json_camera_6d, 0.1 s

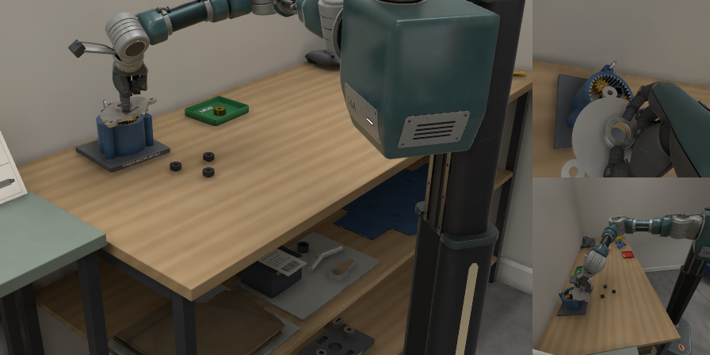R -317 -154 1584, -1 89 46, -22 -45 87, 20, tips 17 23 107, 17 71 109, 6 45 63, -10 43 56, -22 42 51. Base. Camera 731, 1 -89 -45
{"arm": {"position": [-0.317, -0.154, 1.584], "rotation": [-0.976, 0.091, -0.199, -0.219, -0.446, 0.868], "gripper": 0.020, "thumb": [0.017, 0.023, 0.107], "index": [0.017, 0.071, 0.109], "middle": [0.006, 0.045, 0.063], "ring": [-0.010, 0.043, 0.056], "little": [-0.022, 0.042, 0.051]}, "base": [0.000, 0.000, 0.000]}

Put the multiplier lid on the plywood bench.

{"arm": {"position": [-0.301, -0.119, 1.550], "rotation": [-0.976, 0.093, -0.197, -0.218, -0.443, 0.870], "gripper": 0.005, "thumb": [0.018, 0.037, 0.102], "index": [0.020, 0.055, 0.101], "middle": [0.006, 0.045, 0.063], "ring": [-0.010, 0.044, 0.055], "little": [-0.022, 0.042, 0.051]}, "base": [0.000, 0.000, 0.000]}
